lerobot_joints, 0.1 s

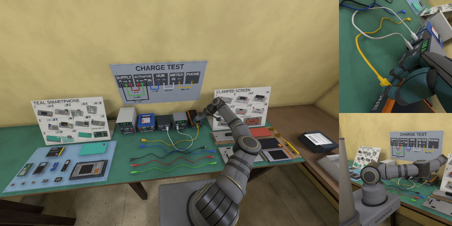R joints 57 87 85 61 -48 84 -91, 534 -108 49, 4 0 -100, -1 100 0, 7, tips 18 31 104, 21 50 105, 9 49 105. Torso joints 514. Base. Head -6 44. Camera 19 150 690, 72 -7 -69, -10 -99 0
{"j1.pos": 57.0, "j2.pos": 86.5, "j3.pos": 85.0, "j4.pos": 60.9, "j5.pos": -47.7, "j6.pos": 84.4, "j7.pos": -90.6, "grip.pos": 8, "thumb_x.pos": 17.9, "thumb_y.pos": 30.6, "thumb_z.pos": 103.9, "index_x.pos": 21.3, "index_y.pos": 49.9, "index_z.pos": 105.2, "middle_x.pos": 8.5, "middle_y.pos": 49.4, "middle_z.pos": 105.1, "t1.pos": 513.6, "forward.pos": 0.0, "left.pos": 0.0, "turn_left.pos": 0.0, "pan.pos": -5.8, "tilt.pos": 44.1}

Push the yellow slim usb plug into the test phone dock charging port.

{"j1.pos": 56.8, "j2.pos": 86.6, "j3.pos": 85.0, "j4.pos": 60.6, "j5.pos": -47.8, "j6.pos": 84.0, "j7.pos": -90.6, "grip.pos": 0, "thumb_x.pos": 17.1, "thumb_y.pos": 55.5, "thumb_z.pos": 92.0, "index_x.pos": 18.0, "index_y.pos": 36.5, "index_z.pos": 100.1, "middle_x.pos": 4.6, "middle_y.pos": 35.5, "middle_z.pos": 97.8, "t1.pos": 513.6, "forward.pos": 0.1, "left.pos": 0.0, "turn_left.pos": 0.0, "pan.pos": -5.8, "tilt.pos": 44.1}
